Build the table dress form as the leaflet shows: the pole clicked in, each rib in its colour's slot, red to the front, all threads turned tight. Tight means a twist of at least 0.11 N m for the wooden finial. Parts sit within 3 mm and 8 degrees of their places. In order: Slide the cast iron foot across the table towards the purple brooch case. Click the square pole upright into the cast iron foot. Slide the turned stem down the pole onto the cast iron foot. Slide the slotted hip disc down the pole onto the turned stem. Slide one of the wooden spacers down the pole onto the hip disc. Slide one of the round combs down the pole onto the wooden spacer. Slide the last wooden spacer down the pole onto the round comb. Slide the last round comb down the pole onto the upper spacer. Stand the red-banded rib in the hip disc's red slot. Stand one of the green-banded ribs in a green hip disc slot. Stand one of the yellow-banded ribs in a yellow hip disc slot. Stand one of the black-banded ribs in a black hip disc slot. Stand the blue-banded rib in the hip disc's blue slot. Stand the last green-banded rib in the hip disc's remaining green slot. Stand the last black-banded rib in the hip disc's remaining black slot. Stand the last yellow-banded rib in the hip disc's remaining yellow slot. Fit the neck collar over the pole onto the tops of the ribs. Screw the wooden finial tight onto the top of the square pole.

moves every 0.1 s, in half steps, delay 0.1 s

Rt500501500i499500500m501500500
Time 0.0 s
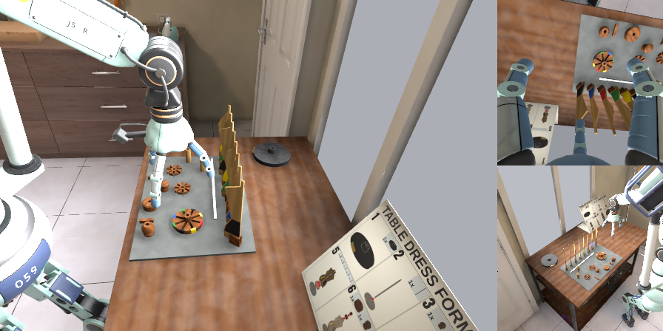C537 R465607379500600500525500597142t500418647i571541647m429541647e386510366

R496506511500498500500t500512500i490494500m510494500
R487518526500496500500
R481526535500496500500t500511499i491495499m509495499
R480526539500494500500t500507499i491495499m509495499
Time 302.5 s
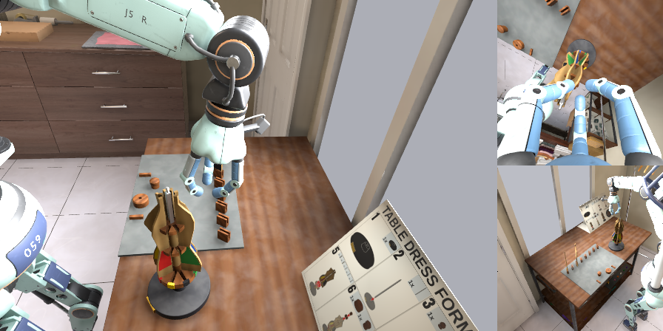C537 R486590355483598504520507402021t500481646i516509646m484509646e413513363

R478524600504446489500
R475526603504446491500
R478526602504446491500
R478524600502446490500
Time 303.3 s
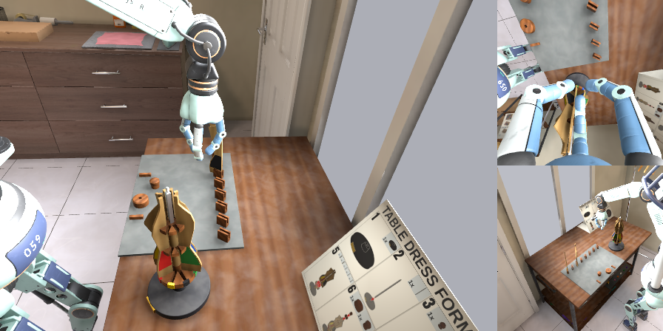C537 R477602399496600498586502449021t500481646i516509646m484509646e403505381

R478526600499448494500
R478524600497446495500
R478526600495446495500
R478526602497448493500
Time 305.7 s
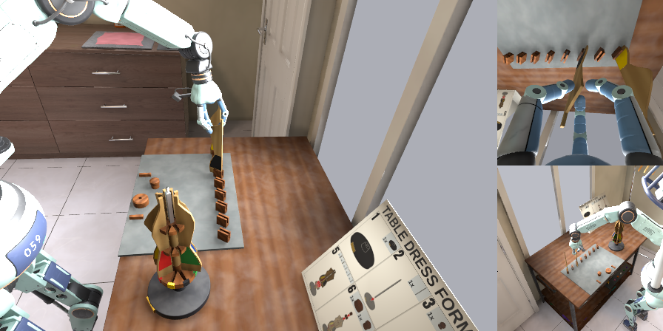C537 R480626464520597489546501589021t500481646i516509646m484509646e409527418

hold
Rt500505500i496498500m503498500
hold
R502500500i496498500m503498500
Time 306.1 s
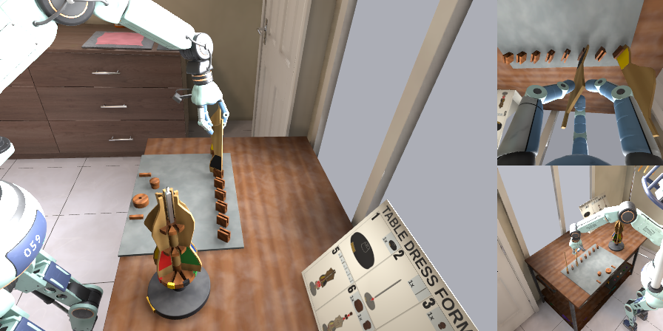C537 R479626464520597489546501589016t500485646i514508647m486508646e409527418

Rt500505500i496498500m504498500
Ri496498500
Rt500505500i496498500m504498500
Rt500499500i500499500m504497500
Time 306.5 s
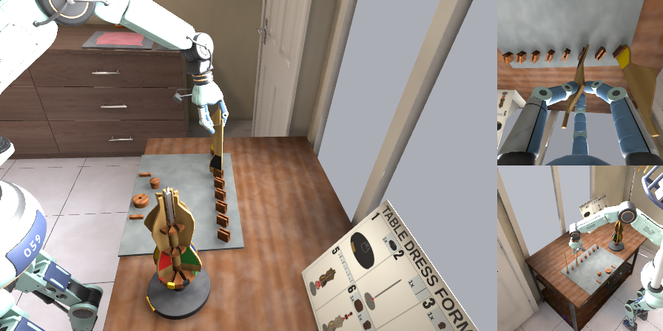C537 R480625464520597489546500589009t500488647i510507647m489507647e409527418

Rm504497500
Ri501500499m505497499
Rt500502499i498499499m501499499
Rt500510495i489494494m509494494
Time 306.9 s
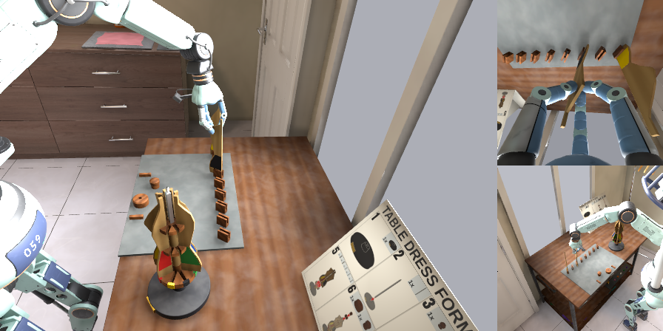C537 R480626464520597489546501589007t500486647i510506646m493505647e409527418

Rt500517491i481489488m516489488
Rt500521488i478486484m521486483
Ri481487486
Rt500519489i482487486
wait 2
R500464500
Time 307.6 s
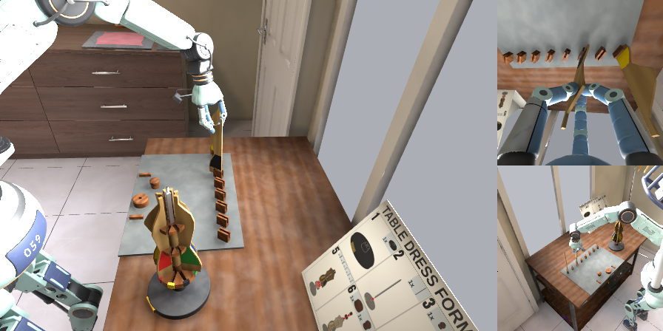C537 R480626464520597489546501589001t500489646i505505645m494505645e409527418

R500428500
R498414498500502500500i483487486m519486485
R500414490502508500500
R503434456508530502500i481487485m520487484
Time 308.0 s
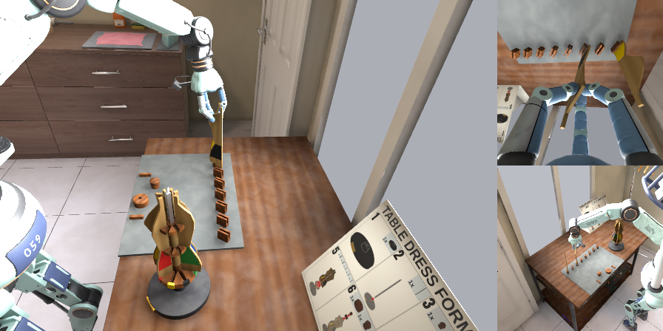C537 R480613464521597489547500588001t500489646i505505645m494505645e407523416

R506450420512552500500
R505458403514562501500
R503460403516566501500
R505460401516566501500
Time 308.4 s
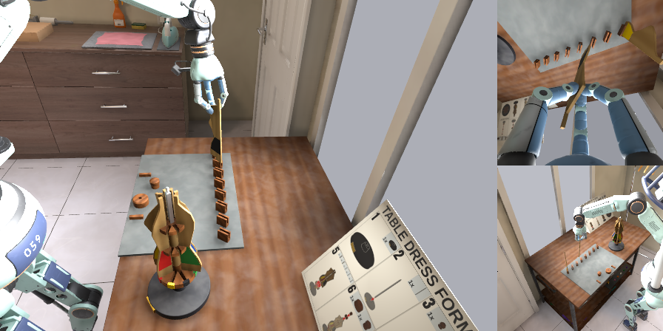C537 R480599447516598492577492563001t500489646i505505645m495505645e403511401

R505460403516566503500
R505460401513566505500
R505460401511566504500
R505460403511566506500
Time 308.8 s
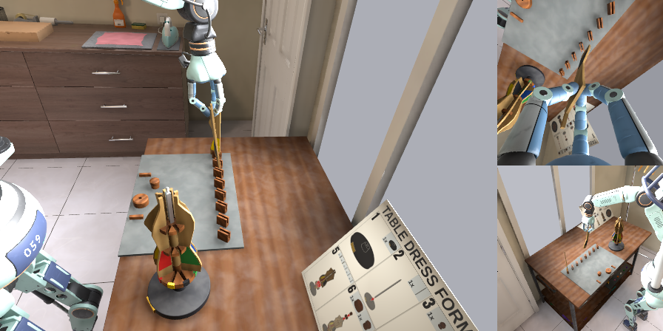C537 R481591425511599496598489516001t500489646i505505645m495505645e399505389

R505460401511566506500
R505460401511566506500
R505458401509568506500
R505460401507568507500
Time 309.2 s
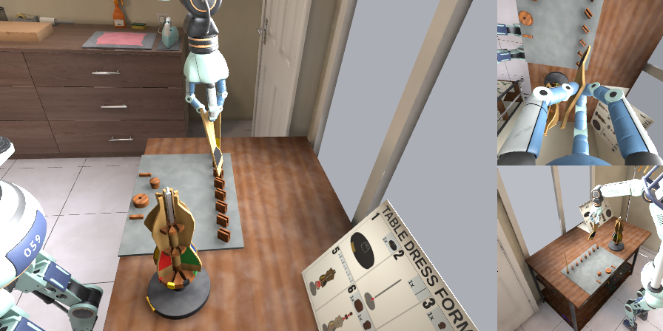C537 R482582404506600501594495466001t500489646i505505645m495505645e396501380

R505460401506566509500
R505460403506566509500
R505460401506566509500
R505462401506566511500
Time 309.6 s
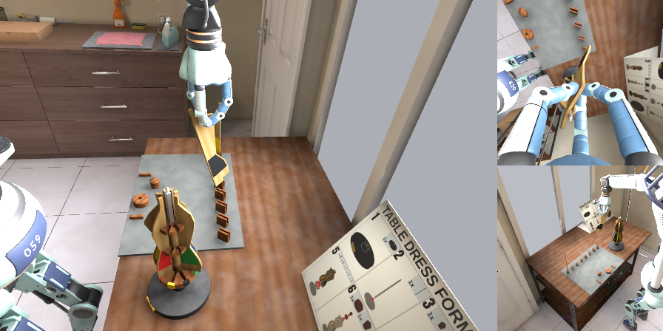C537 R483573383501600505565503424001t500489646i505505645m495505645e397501373

R505462401504566513500
R505460403502566513500
R505462403502566513500
R505462403502566513500
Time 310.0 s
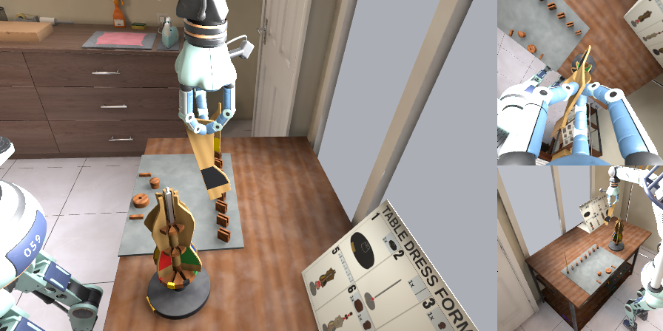C537 R484564361496599510519510402001t500489646i505505645m495505645e402504365

R505462401501566515500
R505462401499564514500
R504466409499562514500
R495480432499564516500
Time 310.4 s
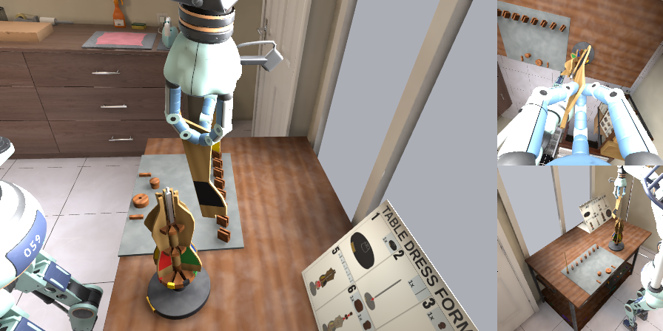C537 R485556342492599513475511404001t500489646i505505645m495505645e408510357

R486502467499560516500
R472526507497558516500
R464544538497552516500
R462542546498536512500
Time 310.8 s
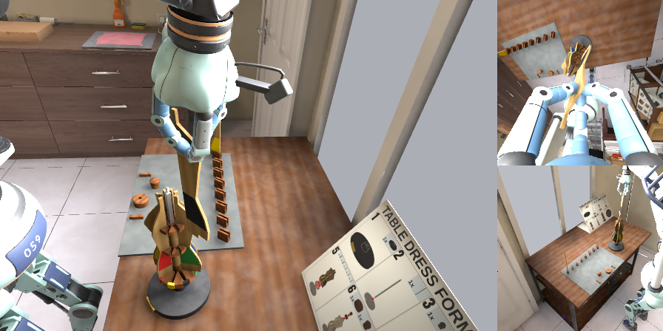C537 R482556334487598518433505426001t500489646i505505645m495505645e410512352

R468532537499518506500
R482516521500508502500
R495504507
hold
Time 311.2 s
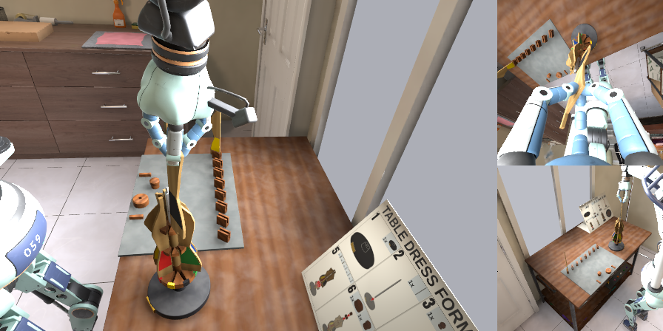C537 R475563342485597519420500440001t500489646i505505645m495505645e402506357

hold
hold
R503506507
R504512511
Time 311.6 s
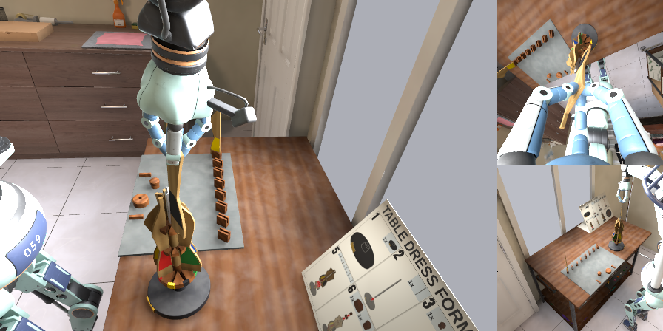C537 R476564342485597519420500439001t500489646i505505645m495505645e402506357

R504510509
R501506504
R500510500
R500516500
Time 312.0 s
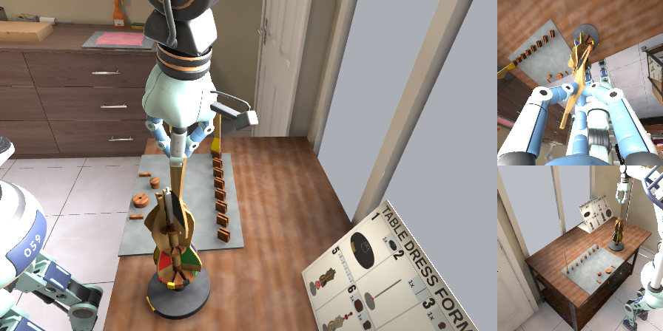C537 R476566344485597519421500439001t500489646i505505645m495505645e403506358

R500512500
hold
hold
R496526497500500498500
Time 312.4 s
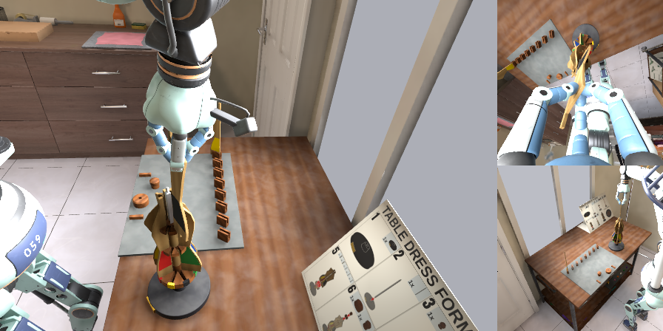C537 R476568344485597519421500439001t500489646i505505645m495505645e403506358

R495552495503498496500
R495560495503498496500
R495556495501498496500
R496536497501498496500
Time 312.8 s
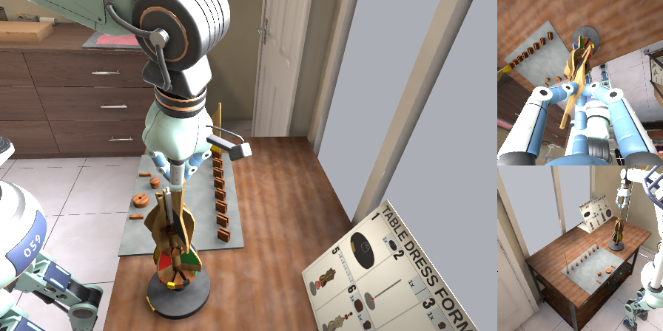C537 R475578343487597520421502439001t500489646i505505645m495505645e402505357

hold
hold
hold
R498504502
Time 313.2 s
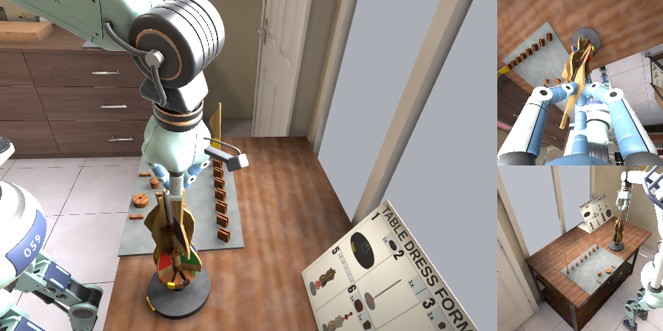C537 R475581342488597521422504438001t500489646i505505645m495505645e401505357

R497508504
R498512502
R500516500
R500512500
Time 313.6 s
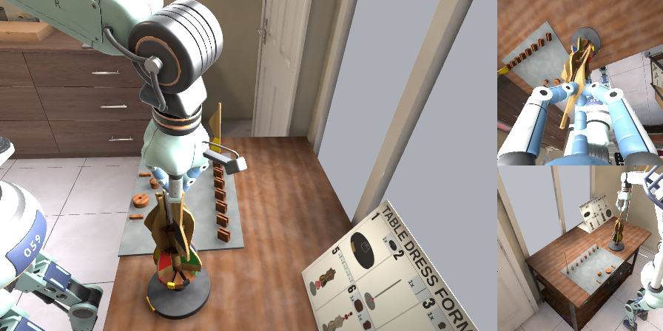C537 R474584343488597520422504438001t500489646i505505645m495505645e402505357

hold
hold
R500500500
R500506500
R500530500
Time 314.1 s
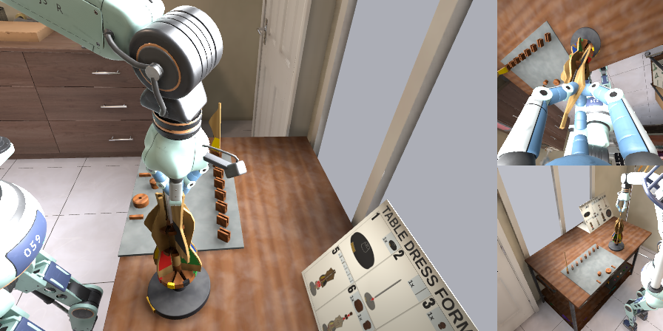C537 R474584343488597520422504438001t500489646i505505645m495505645e402505357

R500554500500502500500
R500566498
R500564498500502500500
R498552502
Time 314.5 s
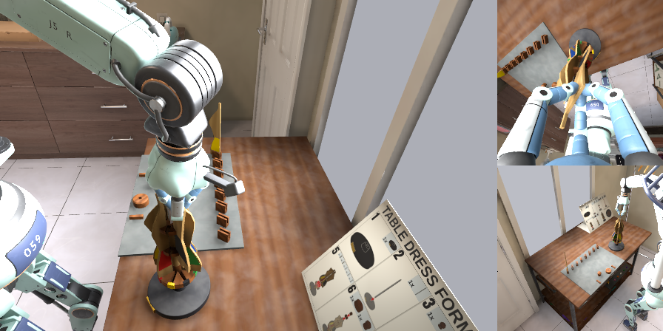C537 R475596343488597521421503439001t500489646i505505645m495505645e405508356

R497536504
R498518502
hold
hold
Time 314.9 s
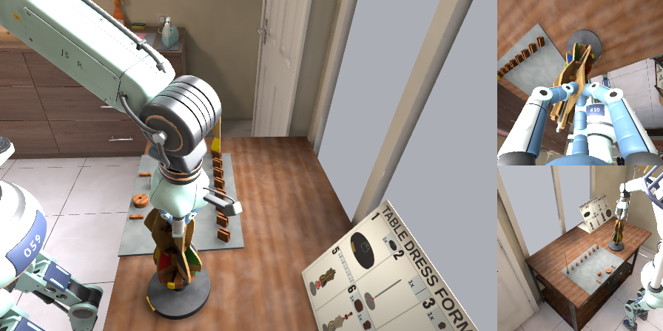C537 R474603343488597521421503439001t500489646i505505645m495505645e406508356

R500502500
R500504502
R500510502
R500516500
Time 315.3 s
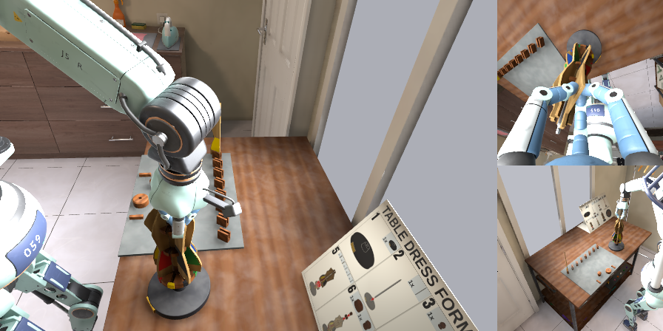C537 R474604343488597521421503439001t500489646i505505645m495505645e406509356

R500518500
R500514500
R500508500
hold
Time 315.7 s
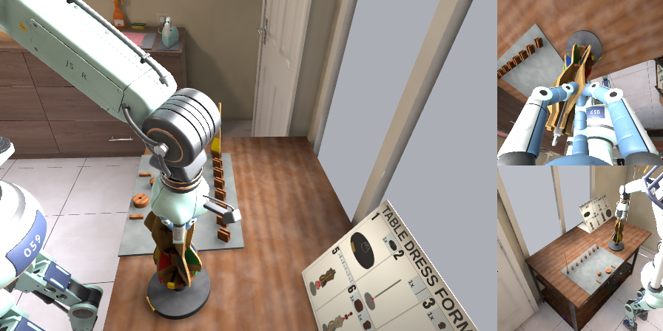C537 R474607343488597521421503439001t500489646i505505645m495505645e407509356

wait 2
Rt500510495i490493493m511493493
Rt500500501i499500500m501500500
Rt500498500i502501500m498501500
Rt500496500i503502500m496502500
Rt500494499i506503500m494503500
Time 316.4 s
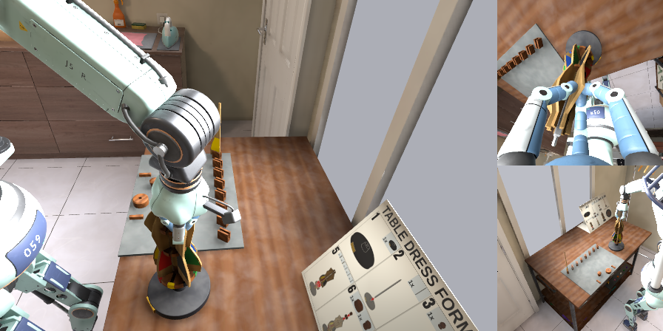C537 R474607343488597521421503439006t500486647i507506645m492506646e407509356

Rt500494500i507503501m493503501
Rt500497500
Ri504501501m496501501
hold
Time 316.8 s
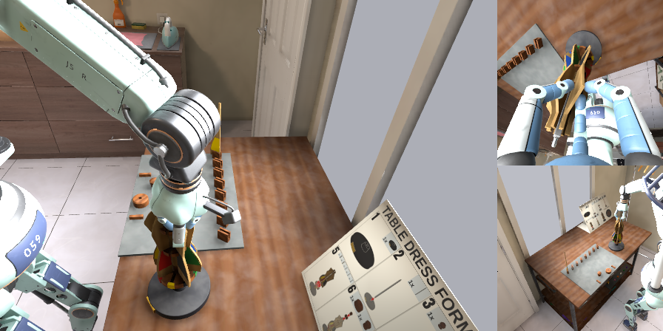C537 R474607343488597521421503439019t500481647i514509646m486509646e407509356

hold
hold
R498500498
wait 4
R500464500
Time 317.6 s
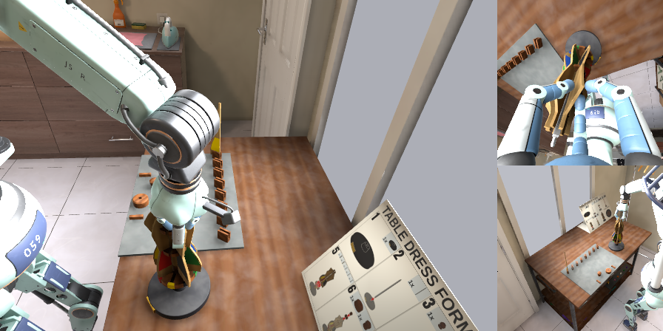C537 R474607343488597521421504439019t500482646i515509646m485509647e407509355

R500428500
R498412500
R499414506500498500500i501500500m499500500
R500424529499482496500
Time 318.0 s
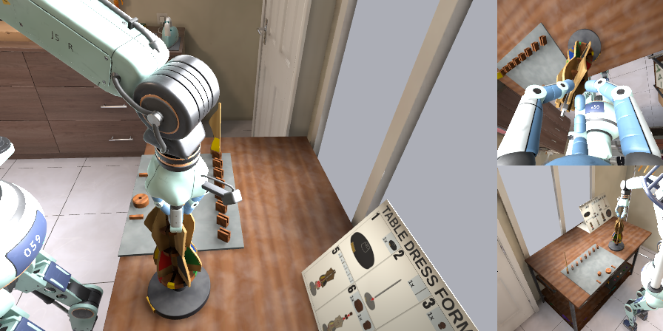C537 R474594343489597521421504439019t500482646i515509646m485509647e403506357

R499434557498464489500
R496442581497450483500
R495448595498442481500
R494450601496438481500
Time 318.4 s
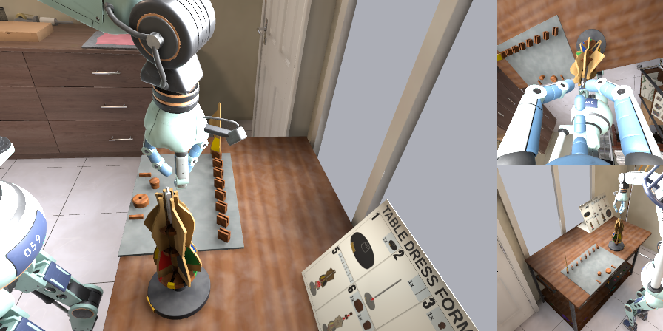C537 R473578356493599516443509418020t500482646i515509646m484509647e393499365

R497452599496438479500
R497452599496438481500
R497456599493438482500
R497472599491436484500
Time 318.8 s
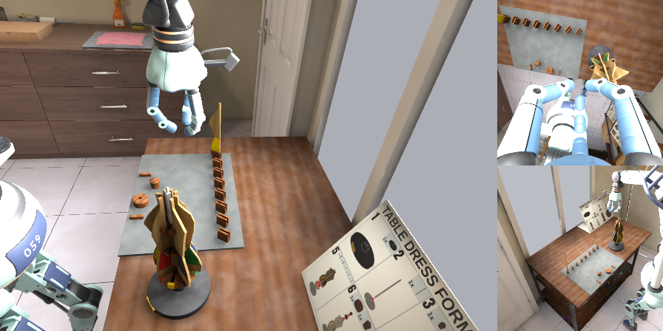C537 R473569376501599511482510402020t500482646i515509646m484509647e386496371

R497496599489436486500
R496524601486436487500
R495546599486436487500
R495556597486436489500
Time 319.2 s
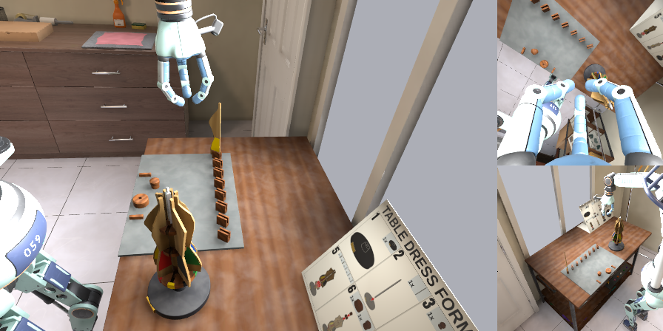C537 R472567397508600503531500405020t500482646i516509646m484509647e383495376

R495558595486436489500
R495558595484438489500
R495556595484438489500
R495558597482438490500
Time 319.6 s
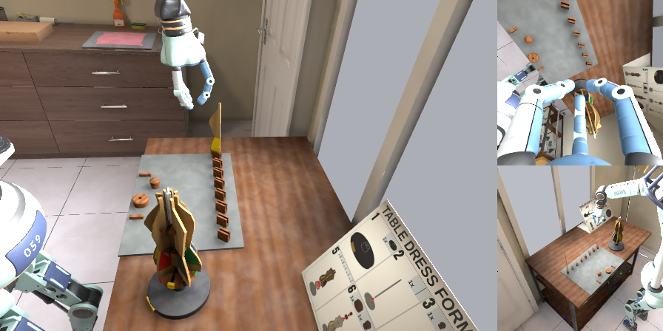C537 R471581421518598496575484436020t500482646i516509646m484509647e386497385

R497558597479438492500
R497556597479438494500
R495556595476440495500
R495558595474440495500
